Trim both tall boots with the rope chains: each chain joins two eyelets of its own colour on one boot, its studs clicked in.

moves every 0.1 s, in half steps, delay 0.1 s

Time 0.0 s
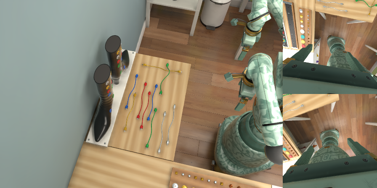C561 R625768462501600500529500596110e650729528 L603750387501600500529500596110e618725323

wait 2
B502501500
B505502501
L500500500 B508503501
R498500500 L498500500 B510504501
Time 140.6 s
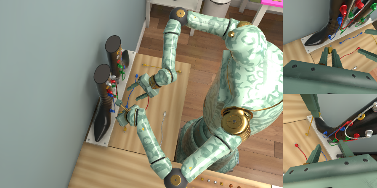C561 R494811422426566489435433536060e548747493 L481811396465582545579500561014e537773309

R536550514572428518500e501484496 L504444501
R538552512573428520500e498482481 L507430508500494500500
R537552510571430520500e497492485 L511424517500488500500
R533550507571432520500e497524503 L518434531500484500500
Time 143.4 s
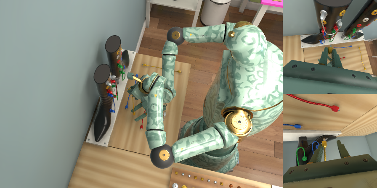C561 R495840406424557470537499407030e547767481 L492789417452582532555500583014e523758328

R500500500500500500480
hold
hold
hold
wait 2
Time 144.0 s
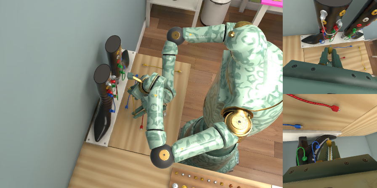C561 R495840406424557470537499407012e547767481 L492789417452582532555500583014e523758328

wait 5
R499490504491506496500 L498498500
R500480510480514489500 L494498499
R497466522463528480500 L489500495
R496452530449542470500 L483500492
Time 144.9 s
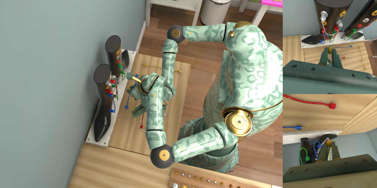C561 R495837407425559469529487405012e547767484 L490789416452582532555500583014e523758328

R495442534442550467500 L479500491500502500500
R494438536436554464500 L479502491
R496438538435558461500 L477502491
R496438536439560462500e514490546 L477500491
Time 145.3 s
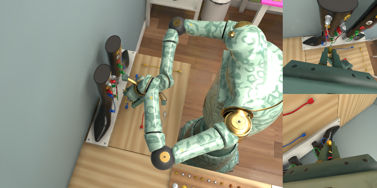C561 R493824415430564469483443420012e550767497 L486790414453582532556500583014e524759327

R496438536441562462500e512486537 L477500491
R497438534441562462500e513486536 L478500489502502502500
R496438536443564463500 L478500489
R499438534445566463500 L477500491
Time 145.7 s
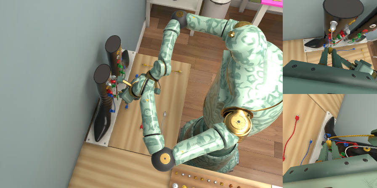C561 R493810423436570470436429471012e553764506 L480790412453582533557500582014e524761326

R499438534445568463500 L477500491
R499436534445570463500 L477500491500502500500
R497438532448570464500 L477500491
R497438532450570465500 L479500491
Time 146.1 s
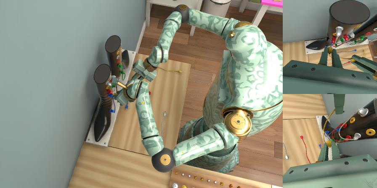C561 R492796430441576471420452537012e555760511 L475790410453582533557500582014e525762325

R499438533452568465500e508454512 L479500491
R499442531456566468500 L479500491500502502500
R499454522466554476500 L485500495
R499468514477538483500 L489500495
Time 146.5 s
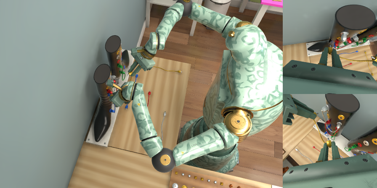C561 R492784437447580472444491582012e557751514 L470791409453582534558500581014e525762325

R498482508490520492500
R500494502497506497500
R502498500
hold
